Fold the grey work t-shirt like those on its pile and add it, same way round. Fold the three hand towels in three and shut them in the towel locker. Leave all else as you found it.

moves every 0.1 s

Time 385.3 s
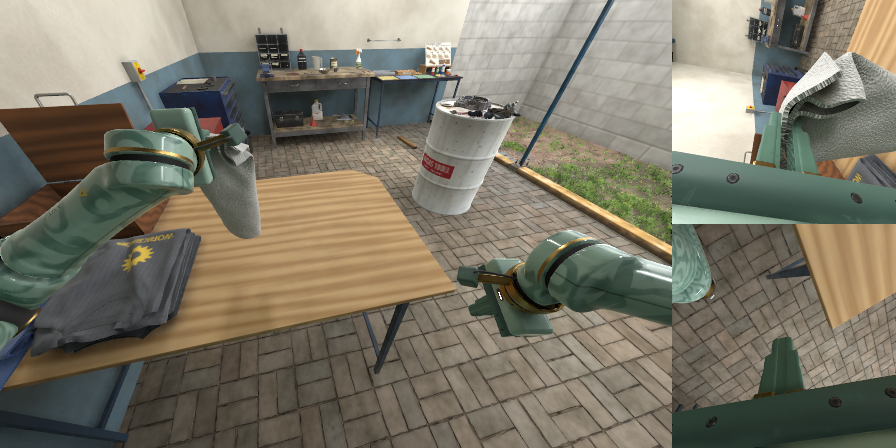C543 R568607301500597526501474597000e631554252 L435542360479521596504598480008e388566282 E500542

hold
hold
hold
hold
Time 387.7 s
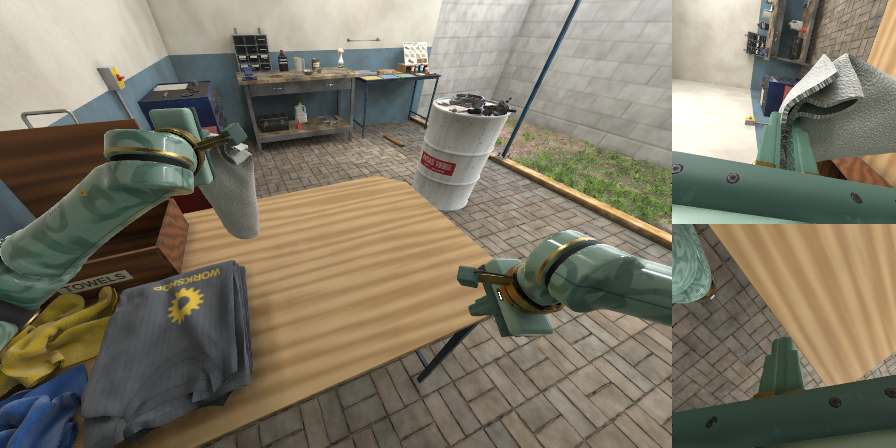C543 R568607301500597526501474597000e631554252 L435542360479521596504598480008e388566282 E500542

B519563483
B518558484
B516553486
B514548487
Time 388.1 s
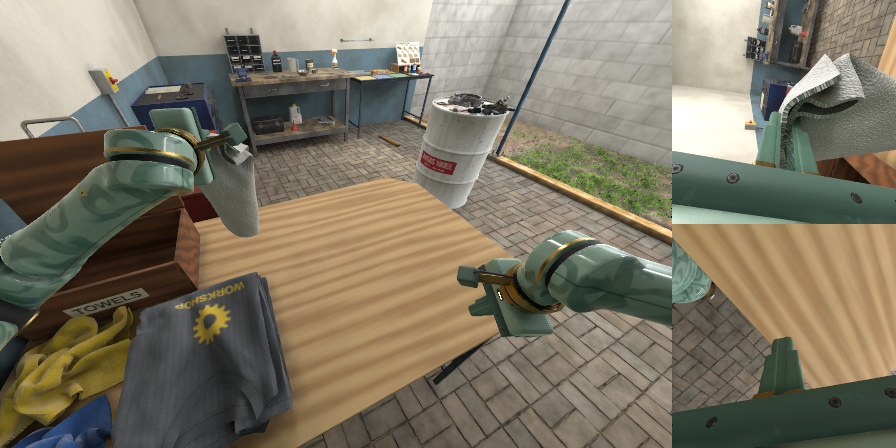C543 R568607301500597526501474597000e631554252 L435542360480521596504598480008e388566282 E500542

B512541489
B510534491
B508527493
B506518495
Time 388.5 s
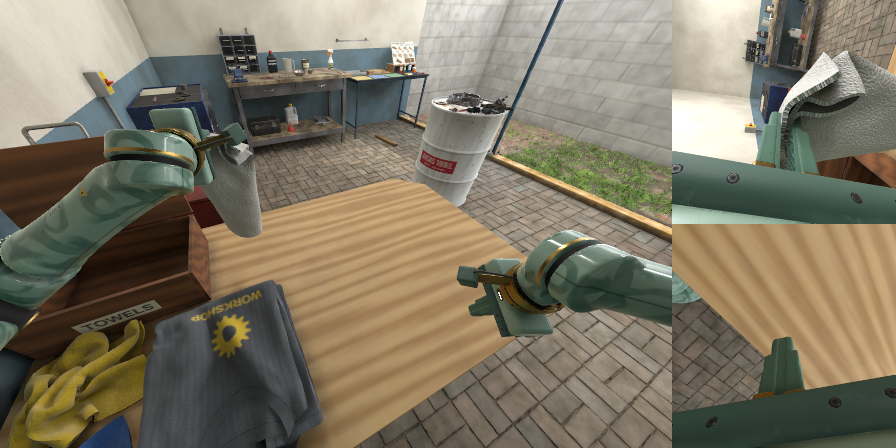C543 R568607301500597526501474597000e631554252 L435542360480521596504598480008e388566282 E500542

B503510498
hold
hold
hold
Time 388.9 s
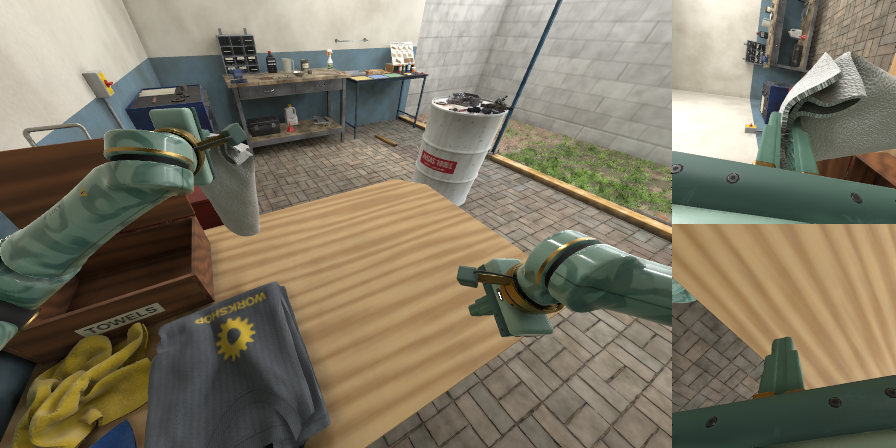C543 R568607301500597526501474597000e631554252 L435542360479521596504598480008e388566282 E500542

hold
hold
hold
hold
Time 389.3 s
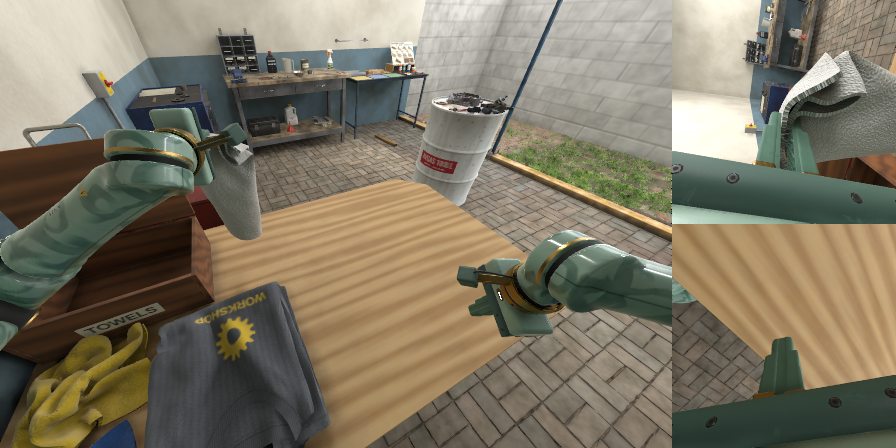C543 R568607301500597526501474597000e631554252 L435542360479521596504598480008e388566282 E500542

E506500
E526499
E558497
E591496
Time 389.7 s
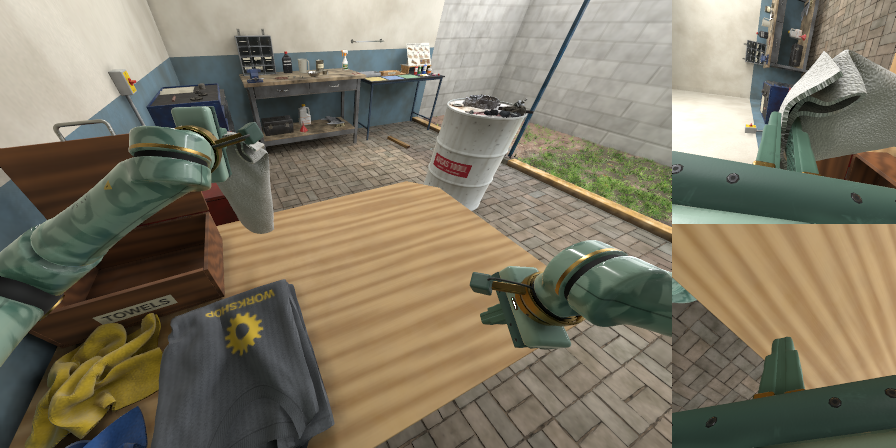C542 R574607295502597526509474596000e633554240 L447542365488521597502598480008e393566292 E505542

E614495
E621494
E609495
E581496
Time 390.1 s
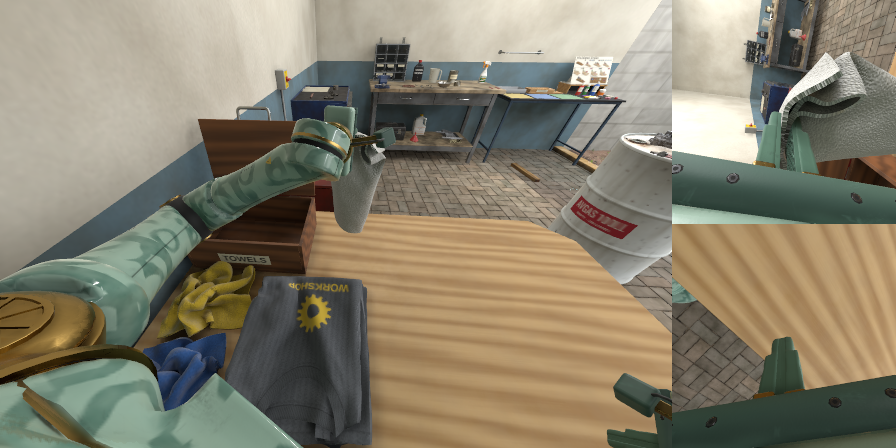C541 R597607251514597522553474581000e623555175 L517542372535521591493598481008e435566333 E533540

hold
hold
hold
hold
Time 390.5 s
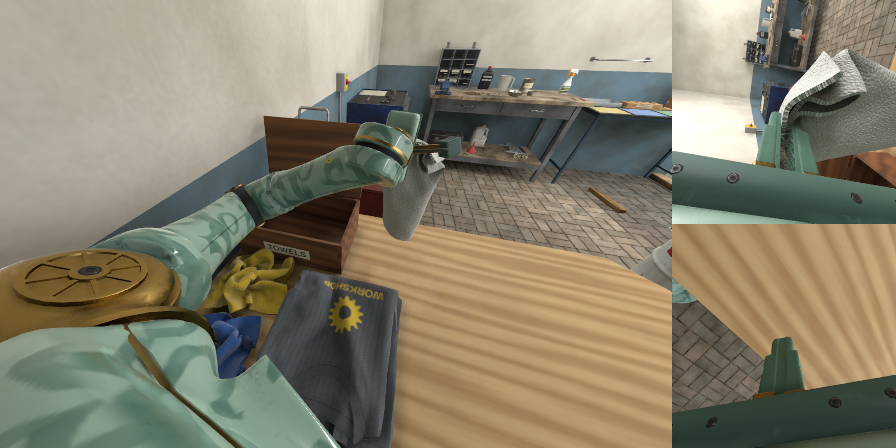C541 R599608235517597519565474571000e613555156 L540542367549521585490598482008e453567341 E542540

hold
hold
hold
hold
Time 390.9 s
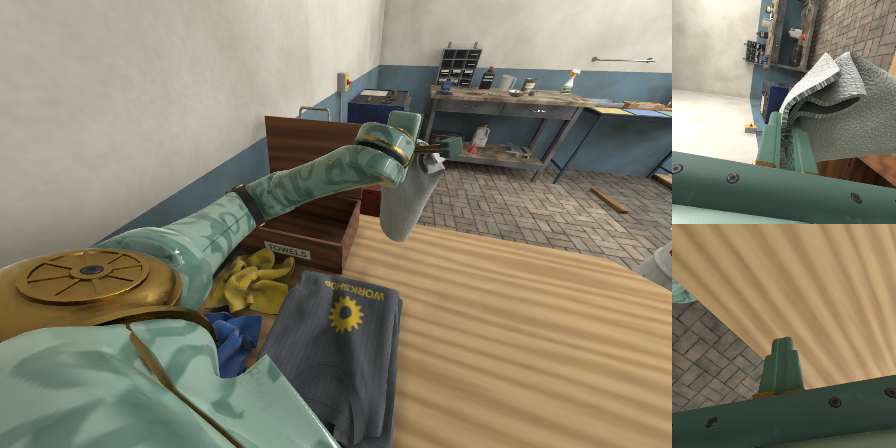C541 R599608235517597519565474571000e613555156 L540542367549521585490598482008e453567341 E542540

hold
hold
hold
hold
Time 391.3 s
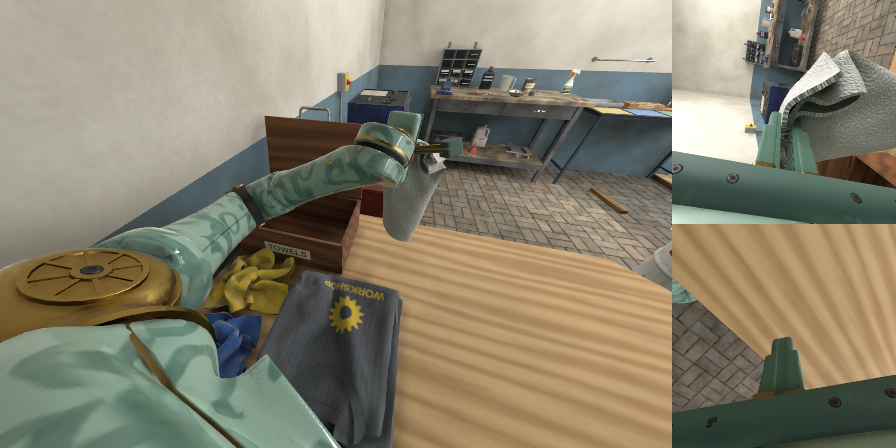C541 R599608235517597519565474571000e613555156 L540542367549521585490598482008e453567341 E542540

hold
hold
hold
hold
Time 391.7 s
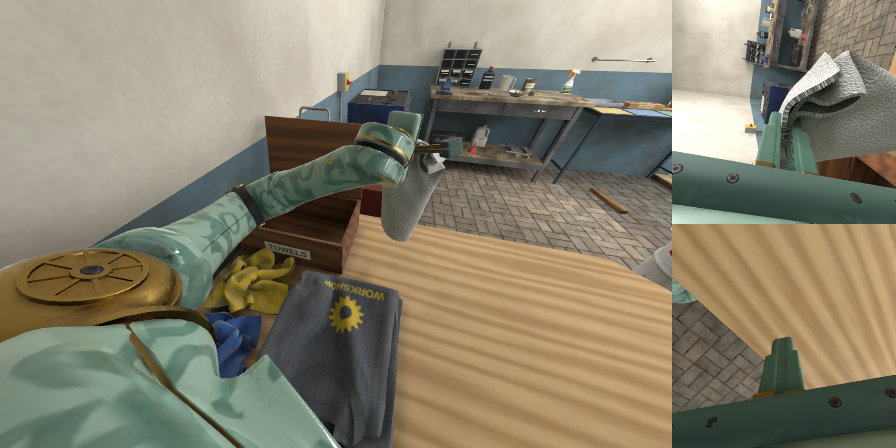C541 R599608235517597519565474571000e613555156 L540542367549521585490598482008e453567341 E542540

hold
hold
hold
hold
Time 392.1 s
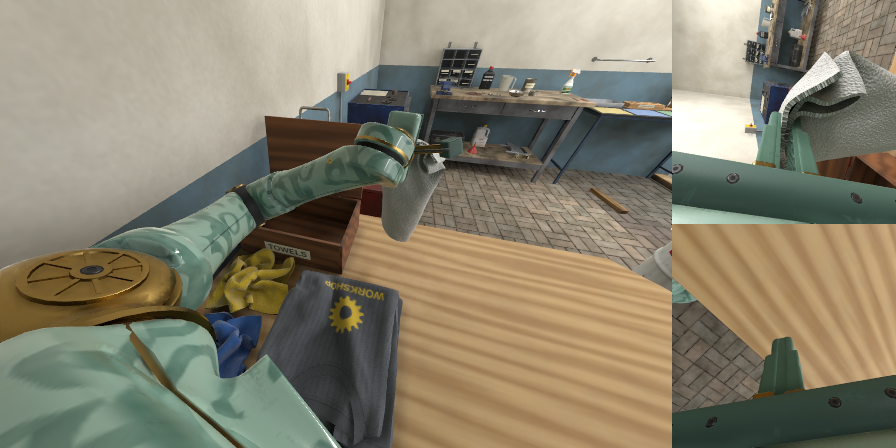C541 R599608235517597519565474571000e613555156 L540542367549521585490598482008e453567341 E542540

hold
hold
hold
hold
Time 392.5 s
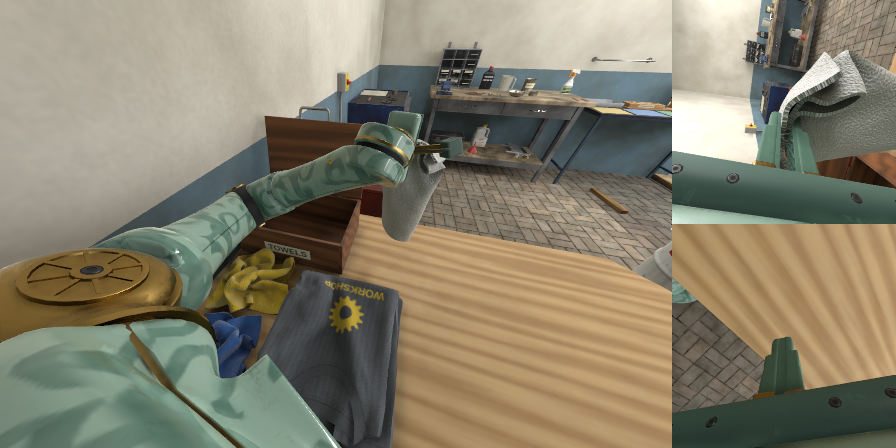C541 R599608235517597519565474571000e613555156 L540542367549521585490598482008e453567341 E542540

hold
hold
hold
hold
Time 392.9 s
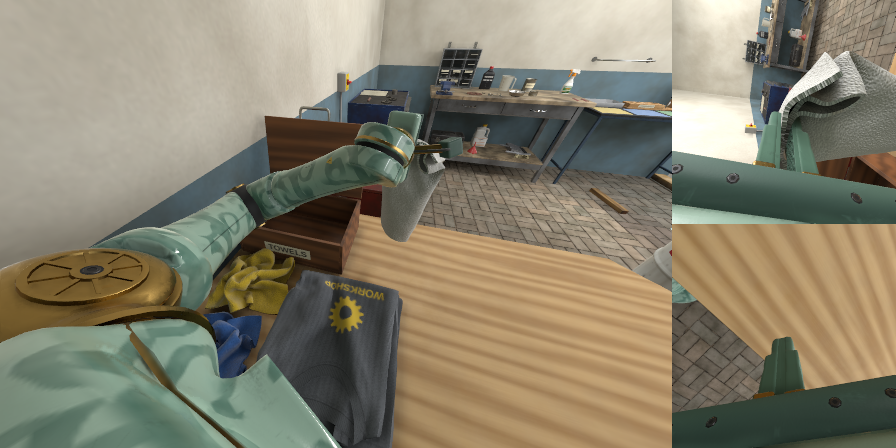C541 R599608235517597519565474571000e613555156 L540542367549521585490598482008e453567341 E542540

hold
hold
hold
hold
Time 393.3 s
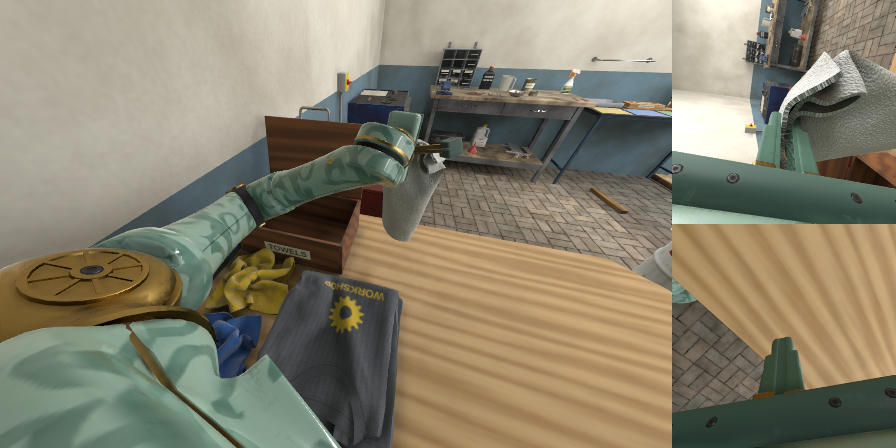C541 R599608235517597519565474571000e613555156 L540542367549521585490598482008e453567341 E542540

hold
hold
hold
hold
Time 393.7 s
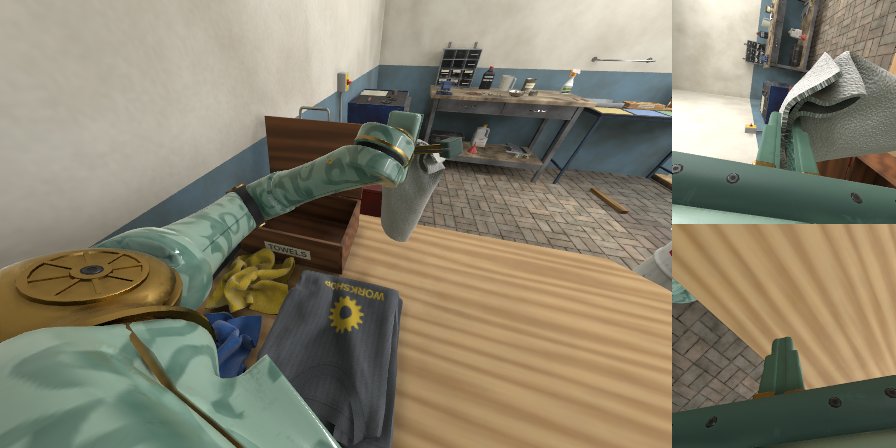C541 R599608235517597519565474571000e613555156 L540542367549521585490598482008e453567341 E542540

hold
hold
hold
hold
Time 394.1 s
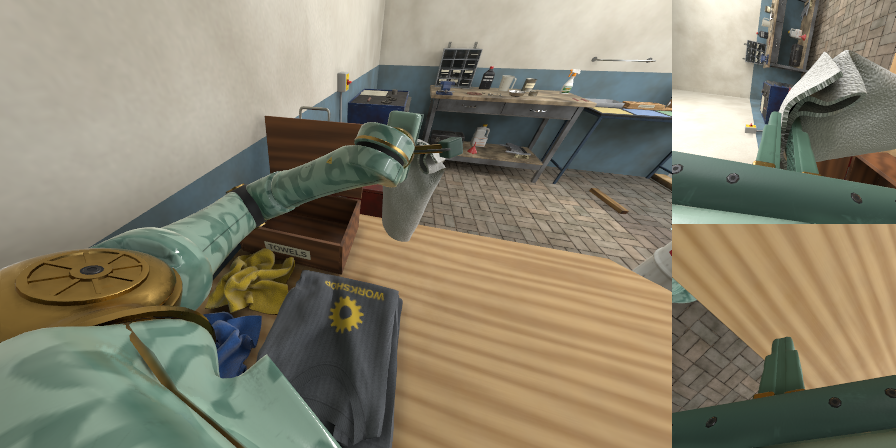C541 R599608235517597519565474571000e613555156 L540542367549521585490598482008e453567341 E542540

hold
L484498507500494500500
L468496514500487500500
L462495517500485500500
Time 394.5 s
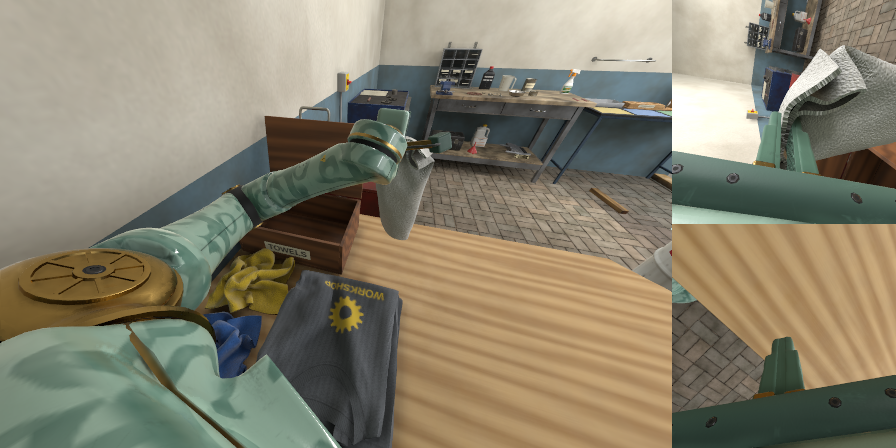C541 R599608235517597519565474571000e613555156 L532542371539521590492598481008e451567341 E542540

L462495517500485500500
L463496517500484501500
L465496516500484501500
L465496516500484500500
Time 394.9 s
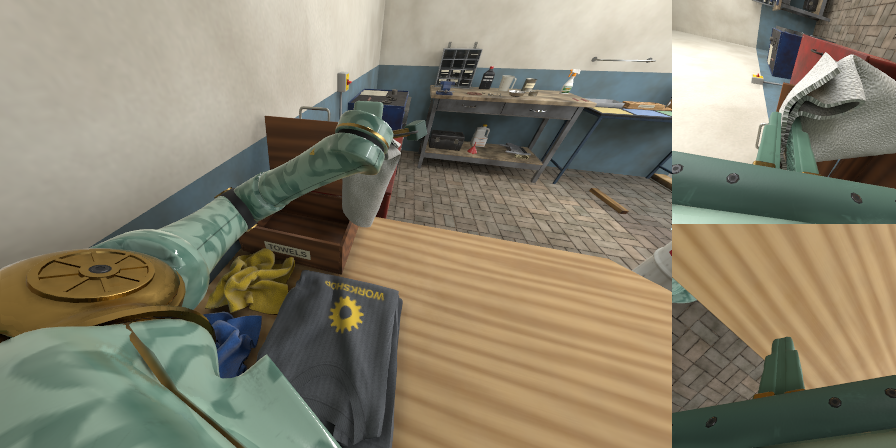C541 R599608235517597519565474571000e613555156 L517540378518521596496598479008e448568341 E542540

L466497515500484500500e497503499
L467497515500483500500e498503499
L468498515500483500500e501505498
L469499513500484500500
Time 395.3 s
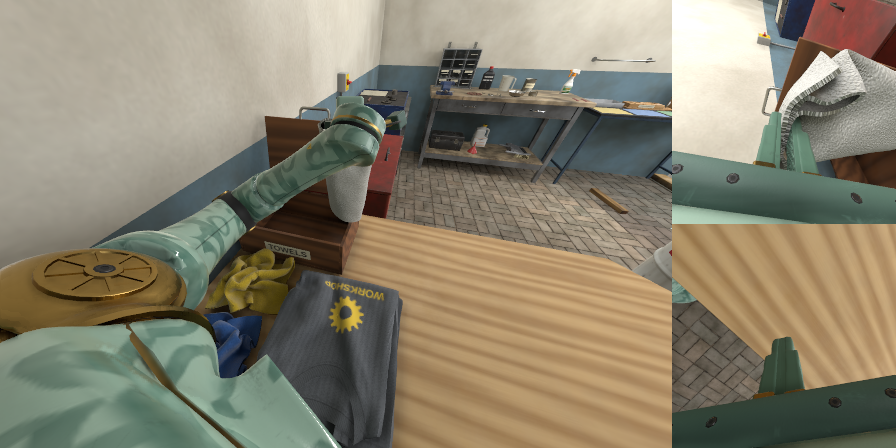C541 R599608235517597519565474571000e613555156 L503540385496521598501598479008e446570340 E542540

L469499513500484500500
L471499512499483500500
L472499512499483500500
L473499511499483500500e513511496
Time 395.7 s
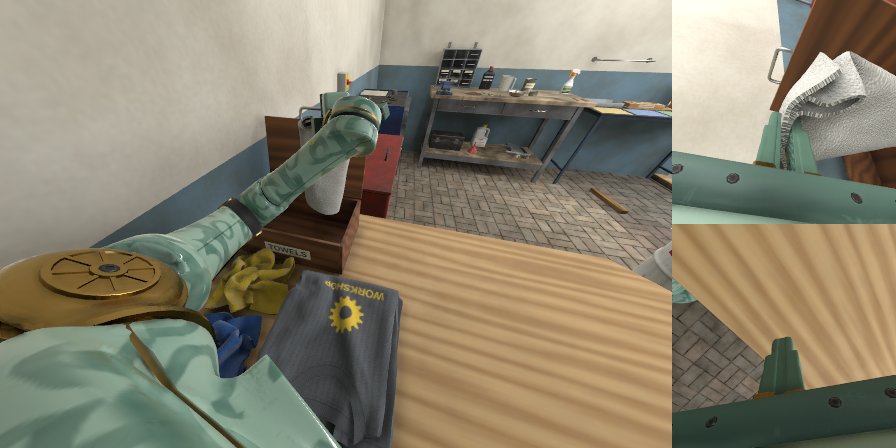C541 R599608235517597519565474571000e613555156 L491539391473522594506597478008e449573339 E542540

L473499511500483500500e514511496
L474500511500484500500e514509496
L475499510499484500500e513506497
L477499509499484499500e514503498
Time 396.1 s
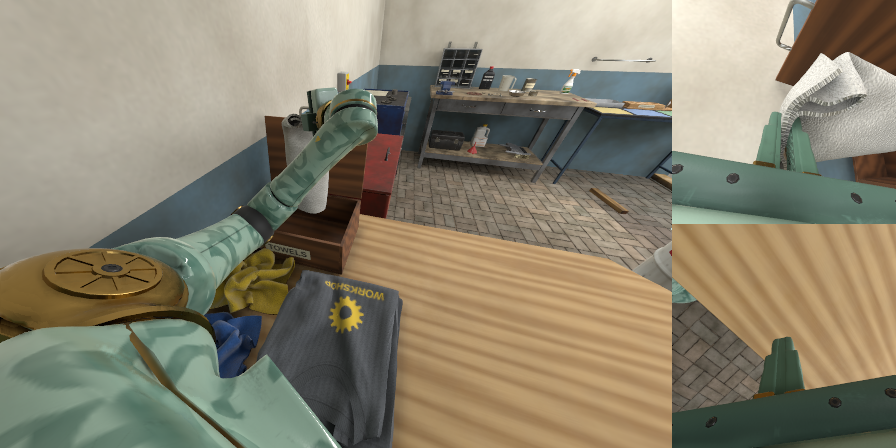C541 R599608235517597519565474571000e613555156 L480540396452524584511597479008e454576337 E542540

L478499509500483499500e515501499
L480500508500483500500e515499499
L482500508500483500500e515498500
L482500508500483499500e516496501
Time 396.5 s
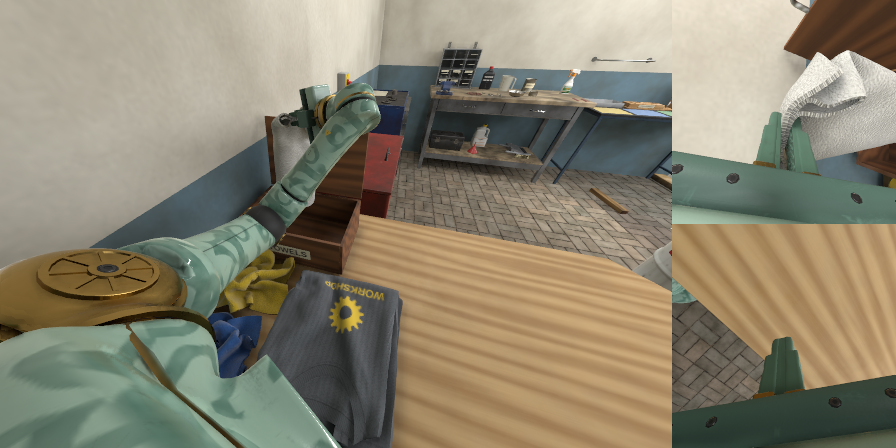C541 R599608235517597519565474571000e613555156 L471540400432525569517597482008e461576337 E542540

L483501507500484499500e516494501
L484501507499484499500e516492501
L484501507500483499500e517490501
L486502507500483499500e518488502
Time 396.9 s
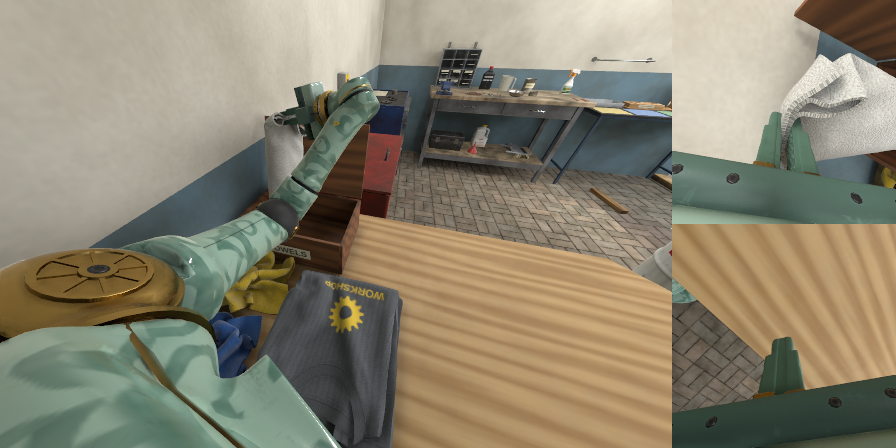C541 R599608235517597519565474571000e613555156 L465540403418526550522597486008e468573337 E542540

L487502507500483499500e518485502
L488501506500483499500e519482502
L490501505500485499500e518480502
L494501503500491499500
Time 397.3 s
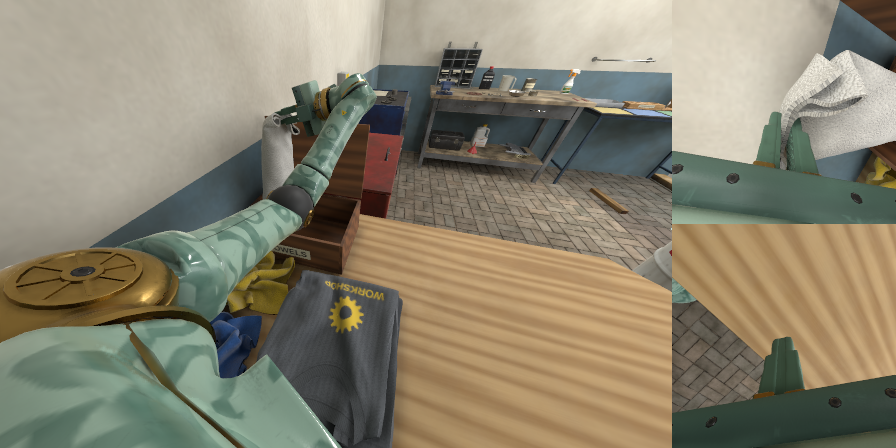C541 R599608235517597519565474571000e613555156 L460541406409527530526596491008e475565338 E542540

L498500500500497500500
hold
hold
hold
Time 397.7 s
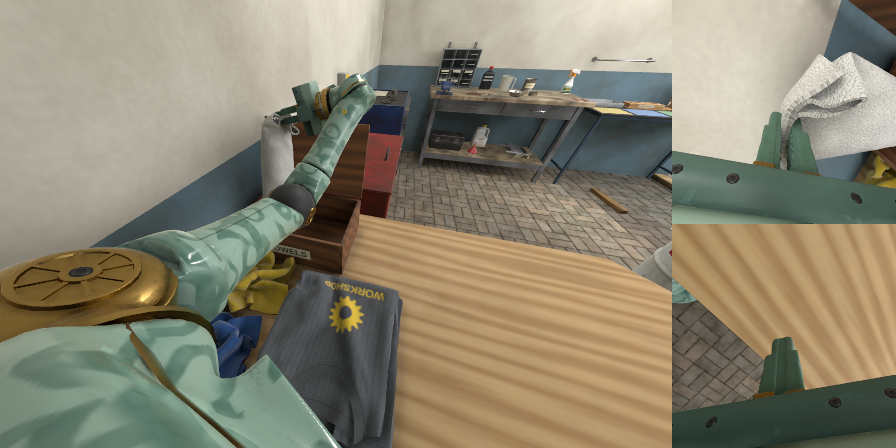C541 R599608235517597519565474571000e613555156 L460541406408527529526596491008e476564338 E542540

hold
hold
hold
hold
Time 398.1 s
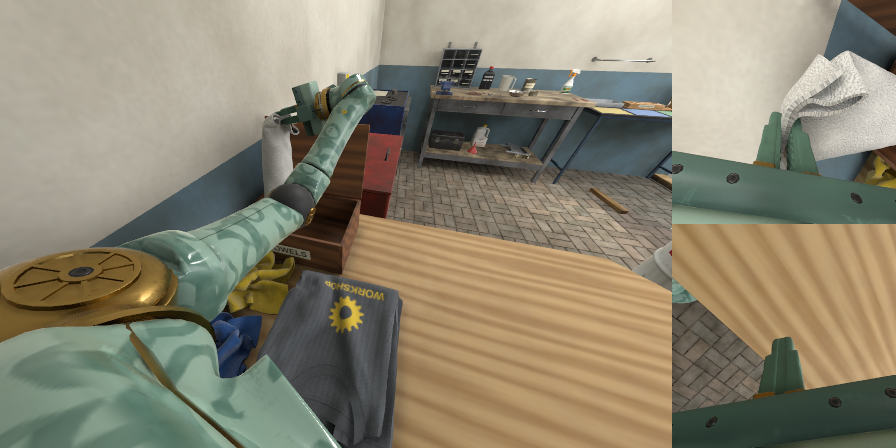C541 R599608235517597519565474571000e613555156 L460541406408527529526596491008e476564338 E542540

hold
hold
hold
hold
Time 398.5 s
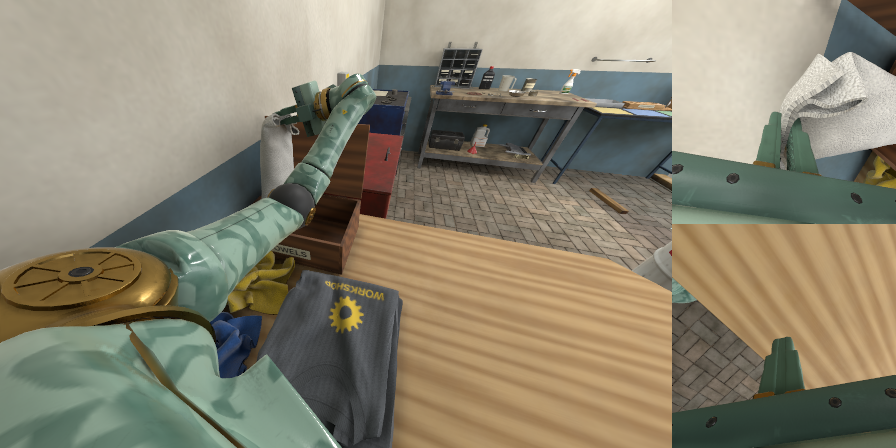C541 R599608235517597519565474571000e613555156 L460541406408527529526596491008e476564338 E542540

hold
hold
hold
hold
